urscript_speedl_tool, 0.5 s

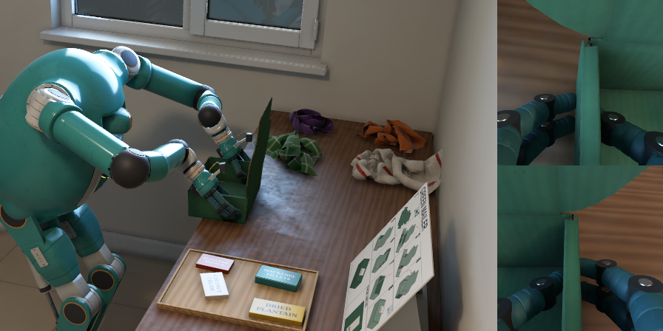R 24 932 1726, 73 65 -21, -19 -10 -98, 4, tips 0 -18 144, 12 3 145, -12 2 144. L 68 943 1975, 58 80 -15, -21 -4 -98, 4, tips 0 12 142, 12 -9 143, -12 -10 143. Base. Camera 1787, 3 41 91, 100 -7 0

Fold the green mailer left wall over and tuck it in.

speedl(in_tool([0.000, 0.000, 0.000, 0.00, 0.00, 0.00]), a=5) # right
rq_move(255) # right
set_thumb([0.000, 0.000, 0.000]) # right
set_index([0.000, 0.000, 0.000]) # right
set_middle([0.000, 0.000, 0.000]) # right
speedl(in_tool([0.001, -0.003, -0.002, -0.10, 0.00, 0.01]), a=5) # left
rq_move(255) # left
set_thumb([0.000, -0.003, 0.000]) # left
set_index([0.000, 0.007, -0.002]) # left
set_middle([0.000, 0.005, -0.001]) # left
set_base([0.000, 0.000, 0.000])
